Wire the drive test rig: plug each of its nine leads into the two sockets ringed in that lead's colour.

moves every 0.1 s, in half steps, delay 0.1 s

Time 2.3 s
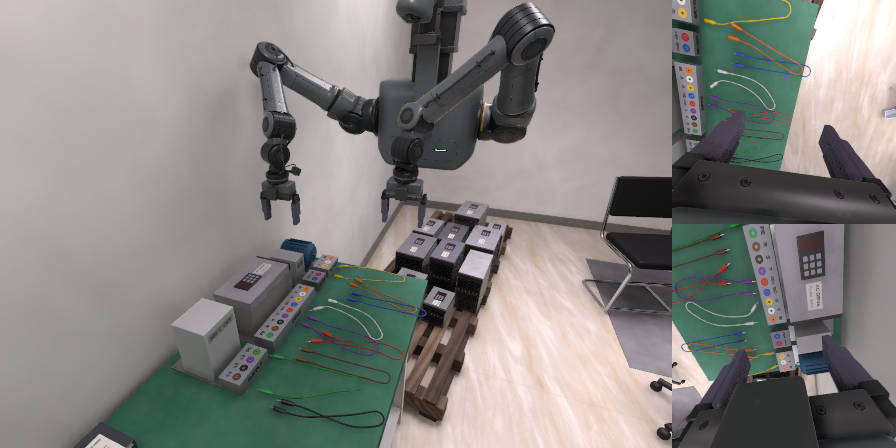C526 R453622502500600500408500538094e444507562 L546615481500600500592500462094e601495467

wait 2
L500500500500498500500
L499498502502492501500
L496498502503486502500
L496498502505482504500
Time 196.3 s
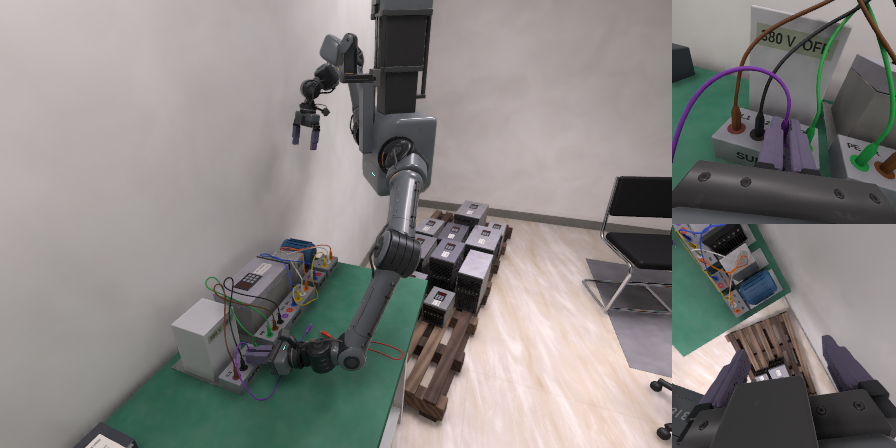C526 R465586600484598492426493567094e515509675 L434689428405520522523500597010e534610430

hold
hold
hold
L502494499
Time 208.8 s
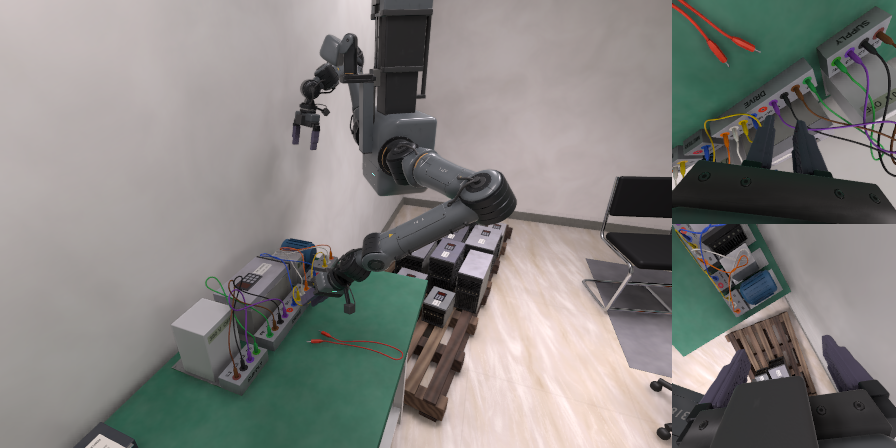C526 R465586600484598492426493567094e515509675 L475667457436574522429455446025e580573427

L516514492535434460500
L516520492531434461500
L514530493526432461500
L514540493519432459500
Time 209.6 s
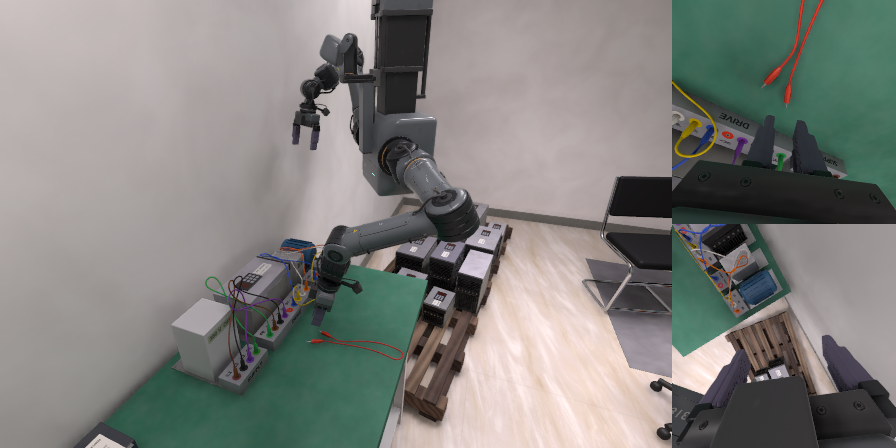C526 R465586600483598492426493567094e515509675 L480685454475597502500502400025e557583422

L502526499497494491500
hold
hold
hold
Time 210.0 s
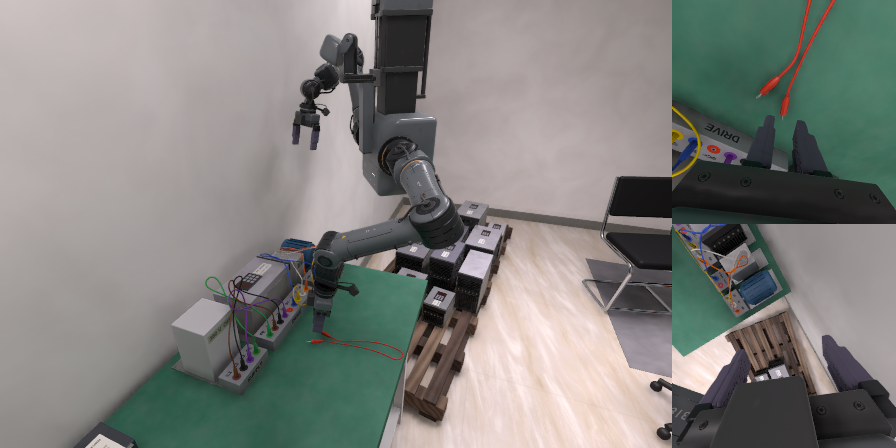C526 R465586600484598492426493567094e515509675 L481688453479598500502500400025e553585422

L500514500
L500528500
L501540502
L500544500
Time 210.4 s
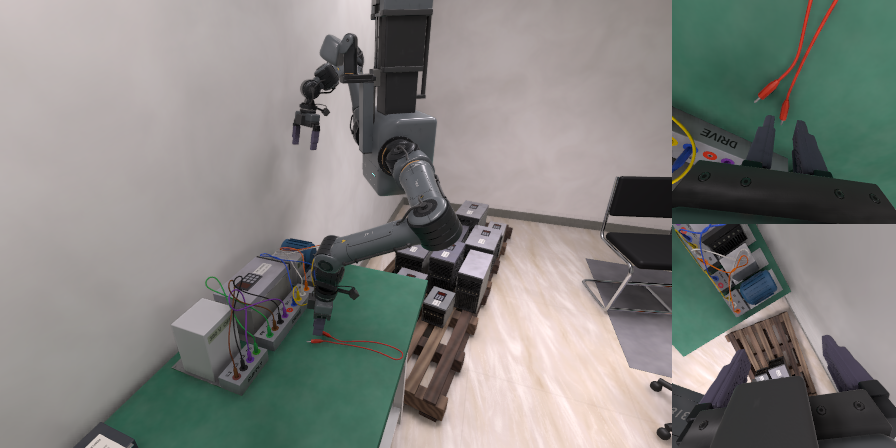C526 R465586600484598492426493567094e515509675 L481694453479598500502500400025e551587422

L500544500
L500538500e482510502
L500530500e484506502
L497518499
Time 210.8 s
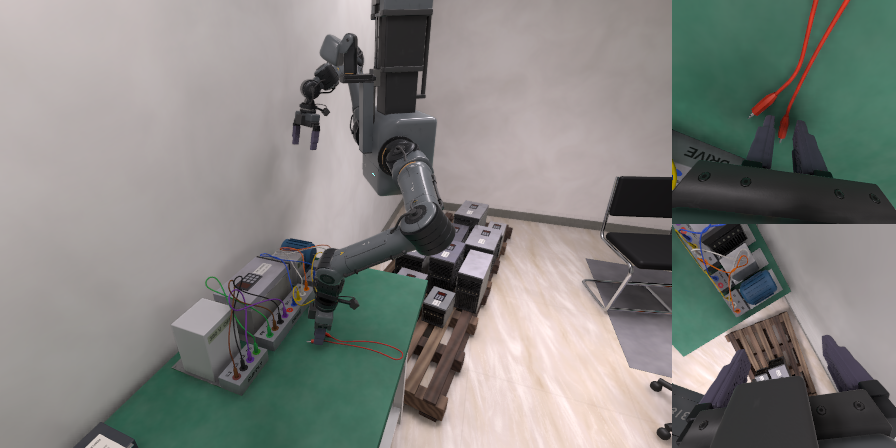C526 R465586600484598492426493567094e515509675 L481702454479598500502500400025e547589422

L499510498
hold
hold
L501500502500500500475
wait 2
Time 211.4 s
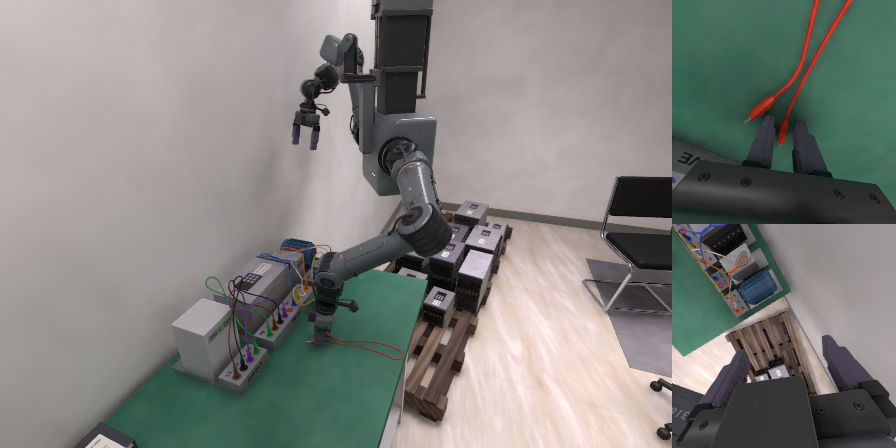C526 R465586600484598492426493567094e515509675 L481704453479598500502500400025e547590422

hold
hold
hold
hold
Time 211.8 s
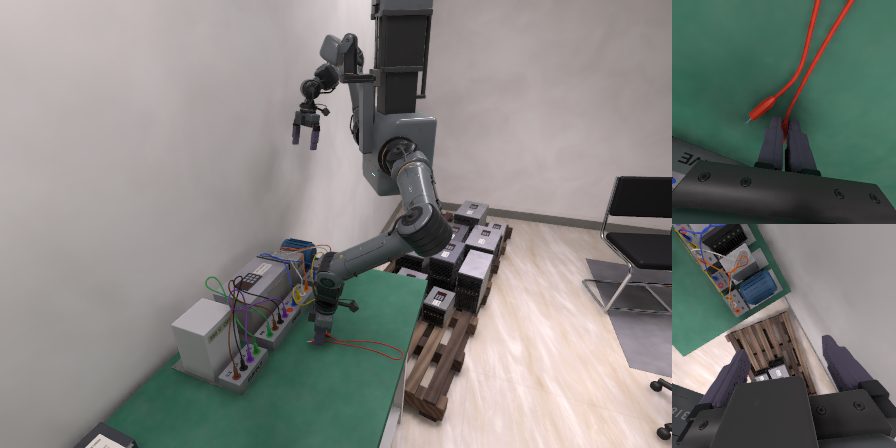C526 R465586600484598492426493567094e515509675 L481704454479598500502500400010e547590422

hold
L501472502497500499500
L502442506495502498500
L500414506487504492500
L501402508479506488500
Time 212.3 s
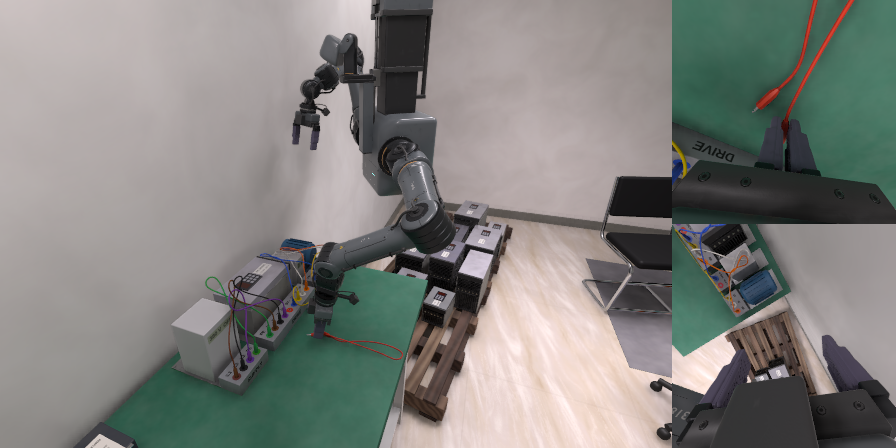C526 R465586600484598492426493567094e515509675 L481695454481598497501497400010e548588422

L498422507480506490500
L499452503484504491500
L501466502487502492500
L499468503487502494500
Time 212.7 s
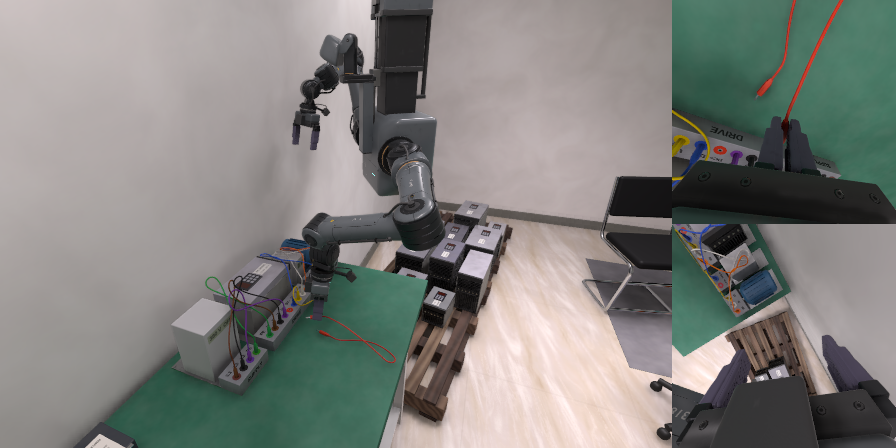C526 R465587600484598492426493567094e515509675 L481679456488598483497483402010e542586422

L499470504487504494500e460492506
L499470504489504493500e457476505
L498470505489504493500e449456506
Re502500499 L499468503488504491500e443440512
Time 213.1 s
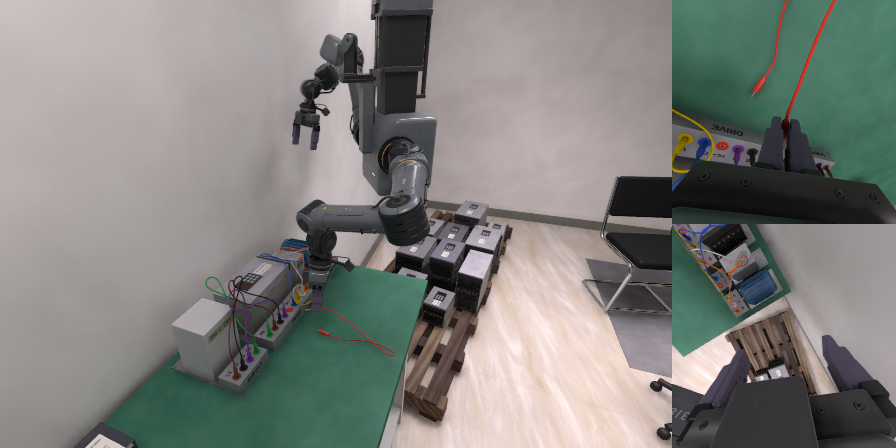C526 R465587600484598492426493567094e515509675 L481672457491596475493474404010e532581424

L499454504483516489500e430418523
L498442507479528484500e419402535
L499434509478534480500e423394545
L496444512484548480500e449408542
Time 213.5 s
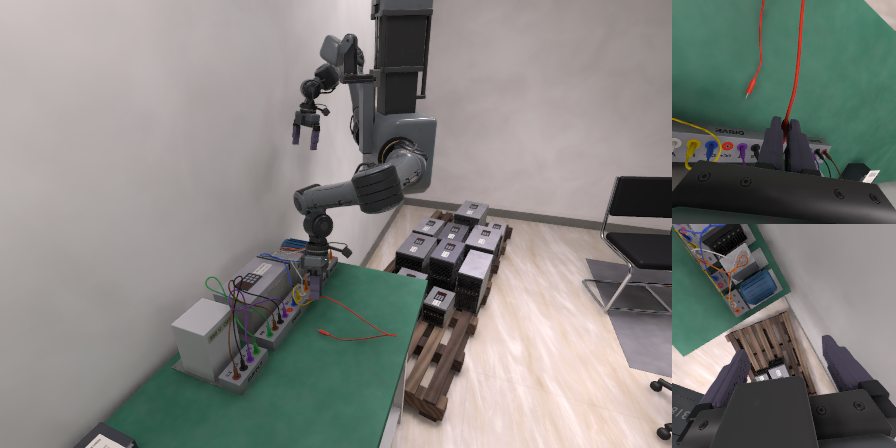C526 R465586600483598492426493567094e515508675 L481660458495593463472463411010e517561431

L495458515492566477500e485444522
L494474519499576479500e515478499
L493488522503580484500e531500487
L492498520504582488500e545512478
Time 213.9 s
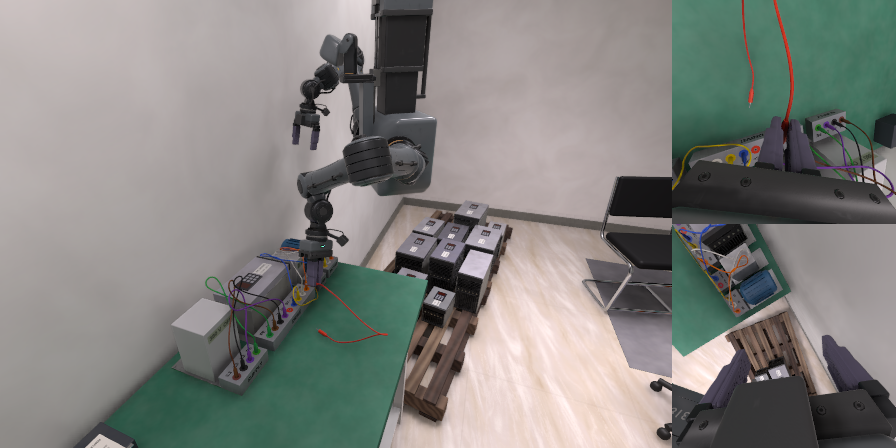C526 R465586600484598492426493567094e515509675 L479654462488593464426468441010e518554432

L490504520503582490500e554532468
L490510520502582495500e564544466
L489514523502582499500e573550467
L487512524499582504500e588572466
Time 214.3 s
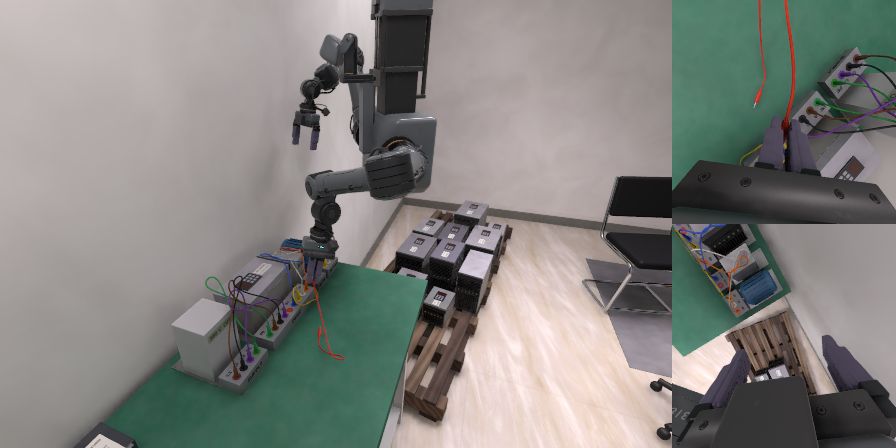C526 R465587600484598492426493567094e515509675 L478656466476594476404473488010e527560427

L485512522497582510500e596586472
L486514520492578513500e598574484
L483514519490576519500e597552493
L481514519489572523500
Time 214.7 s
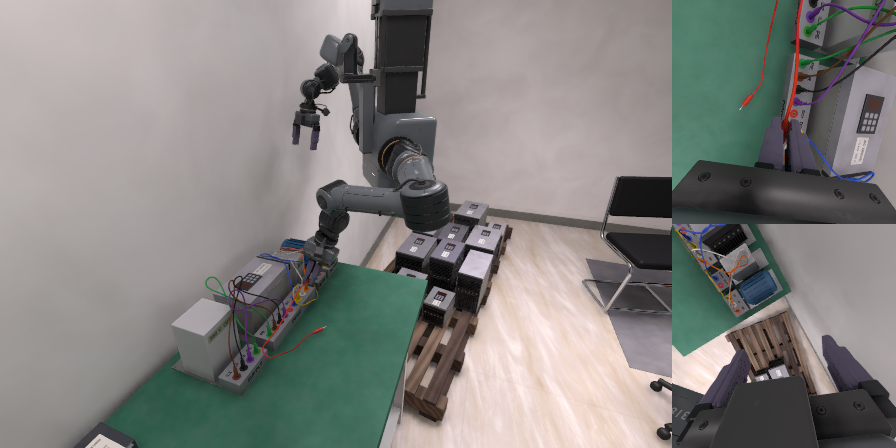C526 R465586600484598492426493567094e515509675 L474659471457590494421466551010e551577422

L480514520489568527500
L480516520487564530500
L477516519485560535500e567508510
L474516518484556540500e544496510
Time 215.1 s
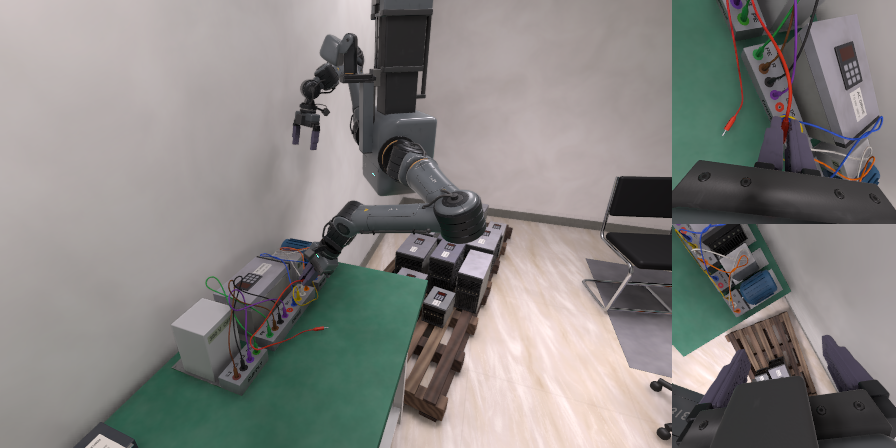C526 R465587600484598492426493567094e515509675 L470662475442581508456461581010e565583423

L469520515481556549500
L466522512480552556500
L464528513477546561500
L462534512474540564500
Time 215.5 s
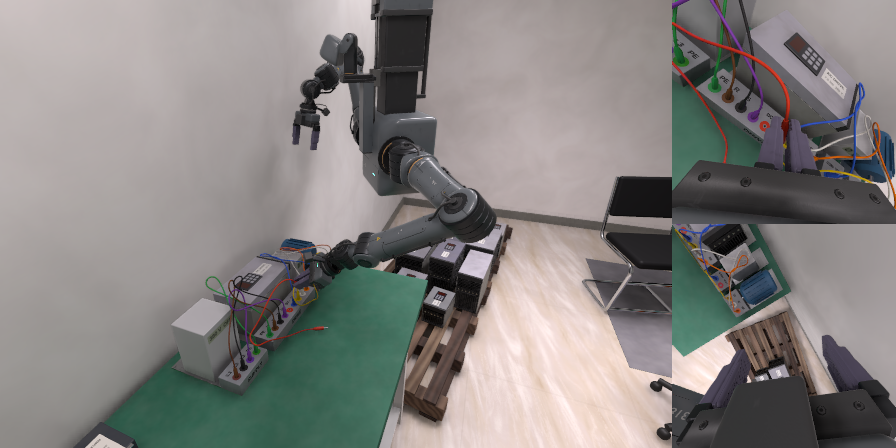C526 R465587600484598492426493567094e515508675 L462667478420555526511470595010e566583423

L465544510474534563500e383550495
L470558511474528558500e391582509
L481560513481518543500e420590520
L491552512491508522500e454566519
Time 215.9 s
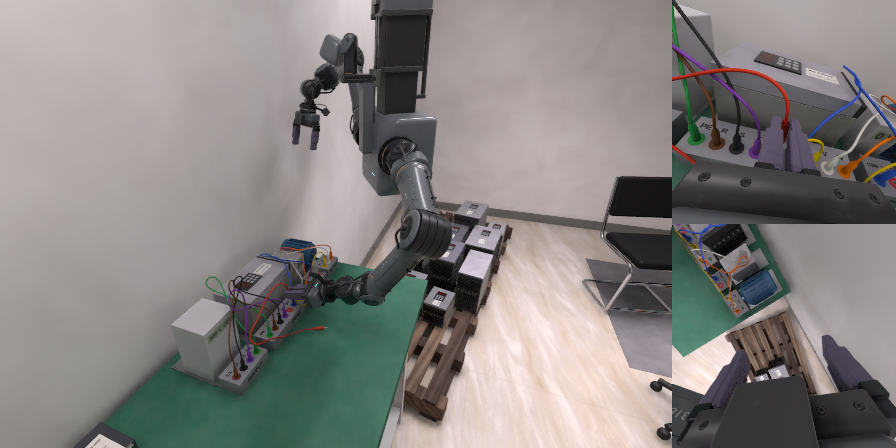C526 R465586600484598492426493567094e515508675 L456679480411525537537497593010e544598424

L495532504497502510500e477538513
L498514501e496518506
Le501506502
hold
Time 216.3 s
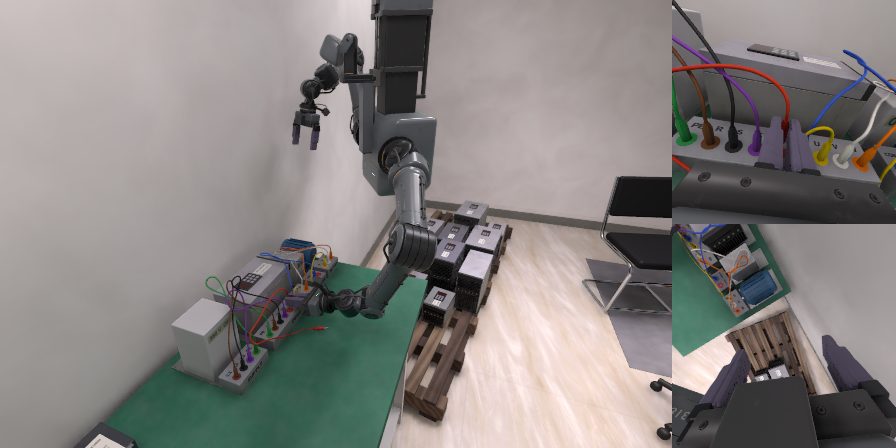C526 R465586600484598492426493567094e515509675 L455683480410522537538500592010e542603426

hold
L500506500
L502512499
L500514500e503512503
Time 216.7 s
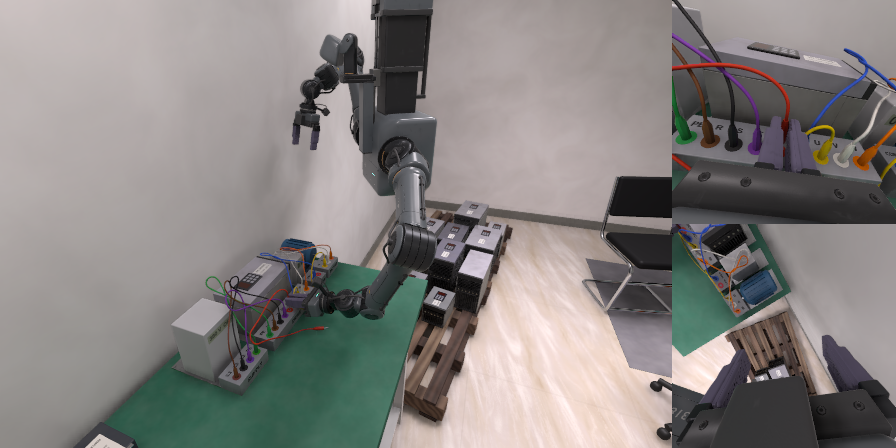C526 R465586600484598492426493567094e515509675 L455684480410522538538500592010e541604426

L500514500e506514504
L504516501
L507516502
L508512504
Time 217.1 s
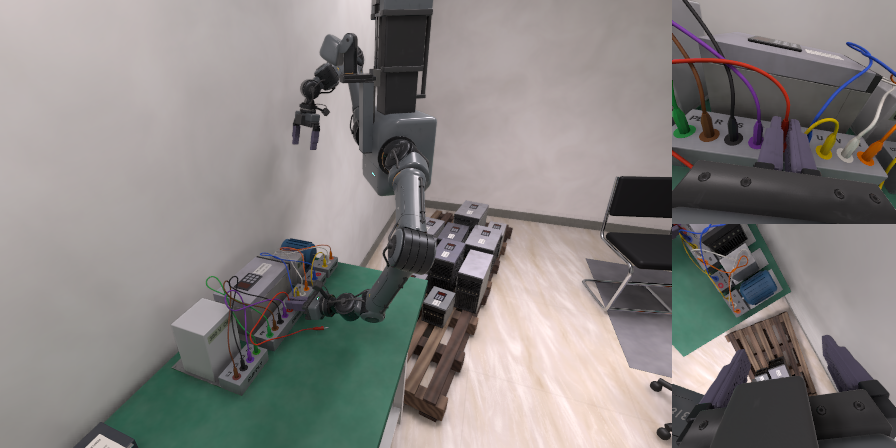C526 R464586600483598492426493567094e515508675 L455687480410521537538500592010e541607427

hold
hold
L505514502
L503524503501500496500
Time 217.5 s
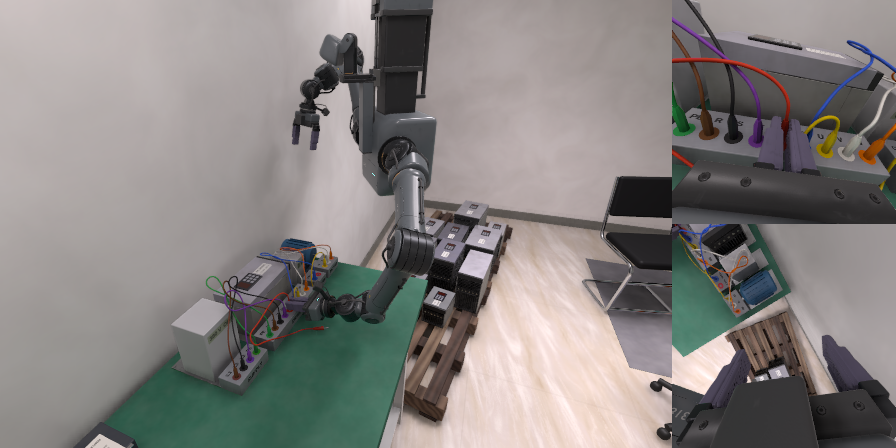C526 R464586600484598492426493567094e515508675 L455688480409521537538500592010e541608428

L503528503498500494500
L506526504497500492500
L508528504498500494500
L508526504
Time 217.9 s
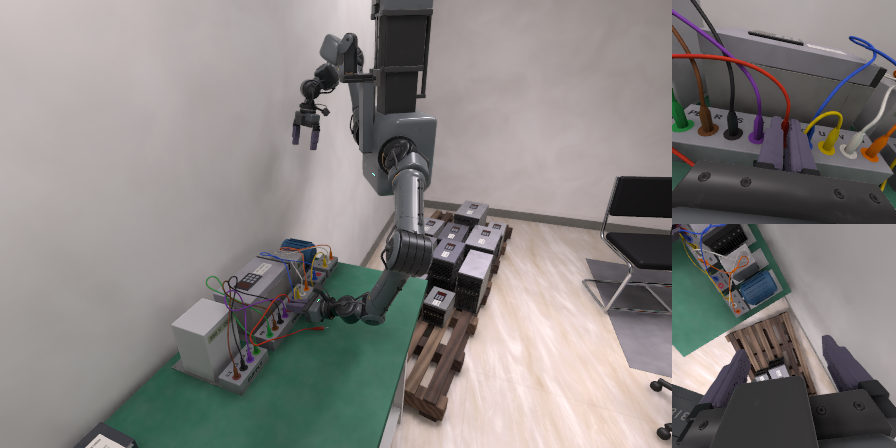C526 R464587600483598492426493567094e515508675 L455689480409520537538500593010e540609428

L505520502498500494500
L503512503498500494500
hold
L503510501
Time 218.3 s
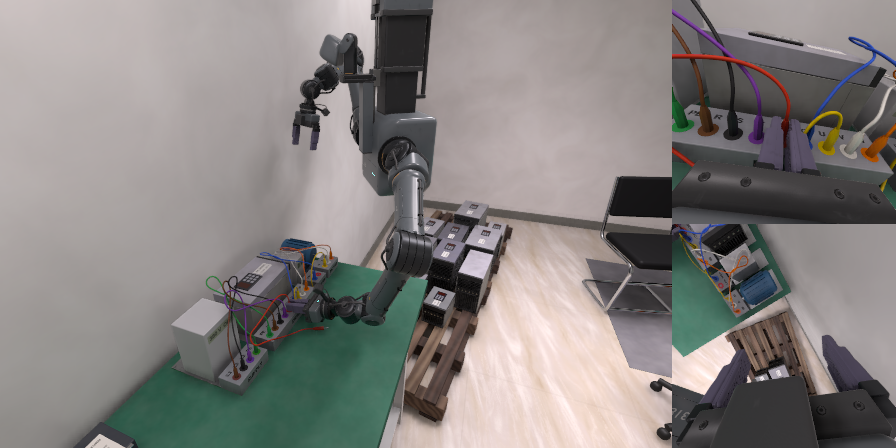C526 R465587600484598492426493567094e515509675 L455689480409520537538500593010e541609428

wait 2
L501506502499500498500
L501502502500500500510
L500500500500500500509
hold
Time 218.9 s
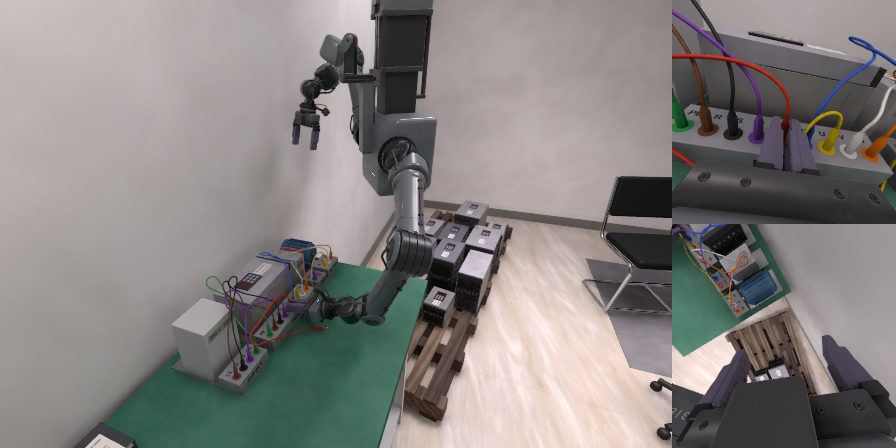C526 R465586600484598492426493567094e515509675 L455689480409520537538500593010e541609428

hold
L502496499
L513478495499500498500
L528456488498502494500
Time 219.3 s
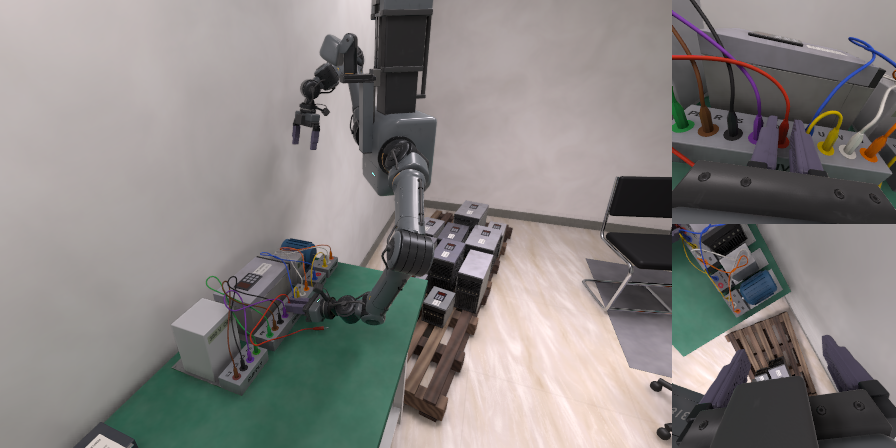C526 R465586601484598492426493567094e515508675 L457687480410521537538500593019e542607427

L540434481496504484500
L546422479496504472506
L541432483497502456500
L534450488498500446500
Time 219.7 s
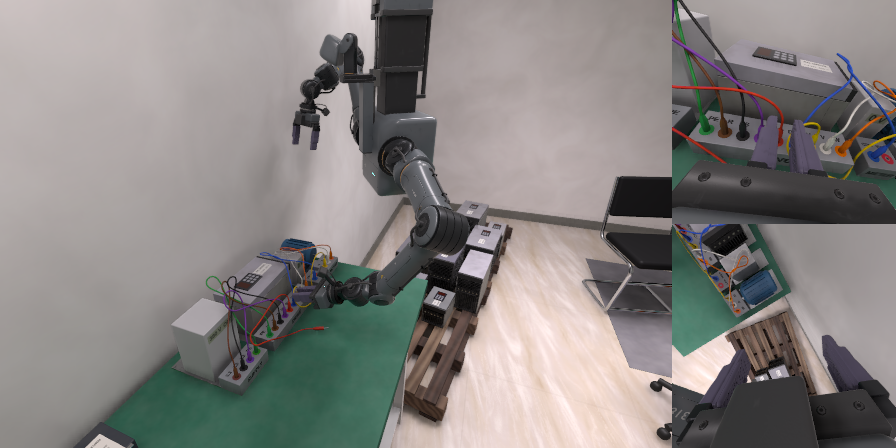C526 R465587600484598492426493567094e515509675 L465672476416540538539494592019e562585422

L528464490497496437500
L527480486495488434500
L526492482493480432500
L523500481490476431500
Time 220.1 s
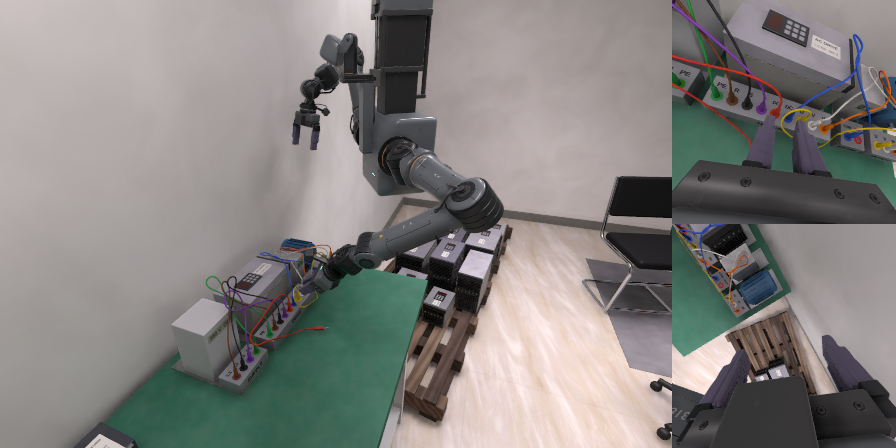C526 R465587600484598492426493567094e515508675 L472667473442576530525481595025e572577424

L522510477488472430500
L522530477481470428500
L520550480477472430500
L516570486478482440500
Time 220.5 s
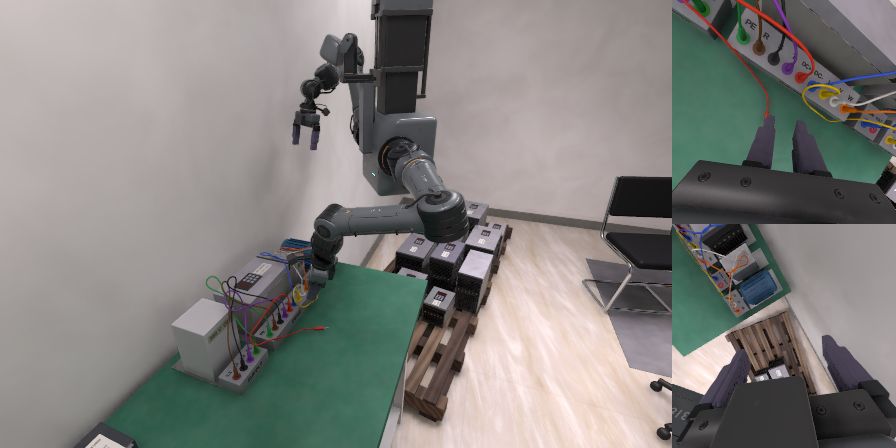C526 R465586600483598492426493567094e515508675 L477673468484598511496488599025e547584422

L512584492481494452500e366546524
L508574499488500466500e404532524
L503552501493502481500e443520518
L502528499e474508509
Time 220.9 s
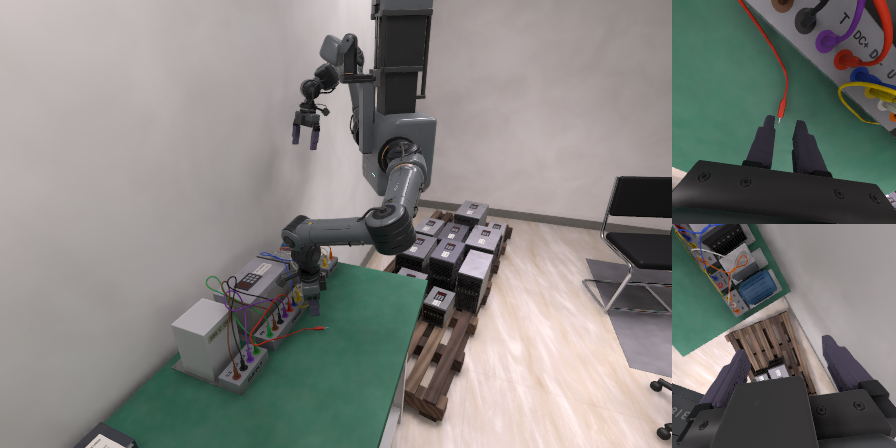C526 R465586601483598492426493567094e515508675 L479688467510600501492499600025e526592426

hold
hold
hold
L500512500502502493500
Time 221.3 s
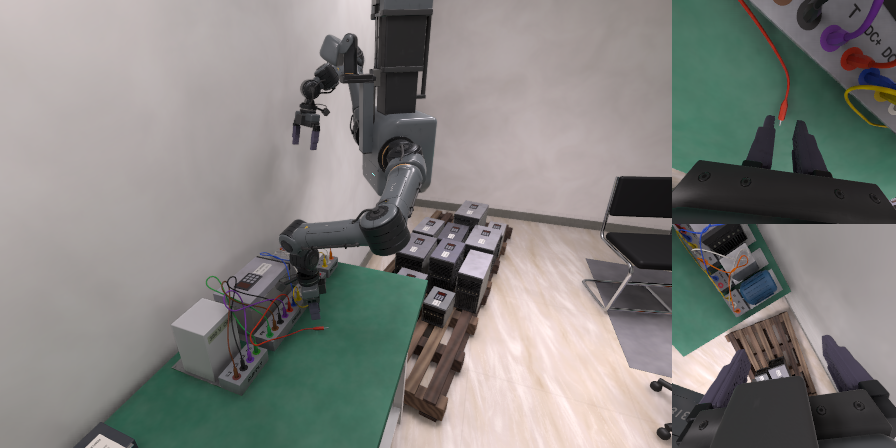C526 R465586600484598492426493567094e515509675 L479689467510599501492500600025e525592427

L502526499501504485500e462502513
L503538501501504485500e459506517
L500544500500502489500
L504544499
